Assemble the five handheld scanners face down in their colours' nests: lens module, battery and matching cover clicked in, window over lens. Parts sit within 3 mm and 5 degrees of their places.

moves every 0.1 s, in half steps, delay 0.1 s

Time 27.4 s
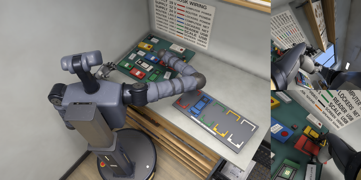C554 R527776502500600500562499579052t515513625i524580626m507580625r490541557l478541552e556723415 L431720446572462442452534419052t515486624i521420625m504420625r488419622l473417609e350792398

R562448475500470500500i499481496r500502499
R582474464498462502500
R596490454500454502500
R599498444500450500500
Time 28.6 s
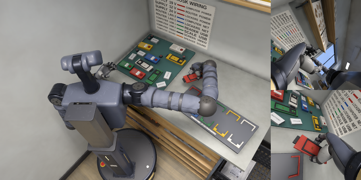C554 R564766454501600501464499593051t515512625i525579625m507579625r490543556l478542551e552702358 L431720446572462442452534419052t515486624i521420625m504420625r488419622l473417609e350792398

R452506398498450502500
R454514412498456502500
R460522427498464502500
R471524451498474502500
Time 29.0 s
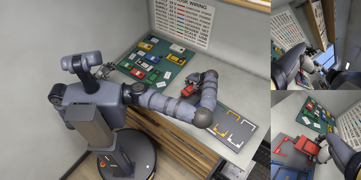C554 R556769437500600501439499579052t515512625i525579625m507579625r490543556l478542551e547702349 L431720446572462442452534419052t515486624i521420625m504420625r488419622l473417609e350792398

R482518471498484502500
R492510487t504536491m498482495
hold
hold
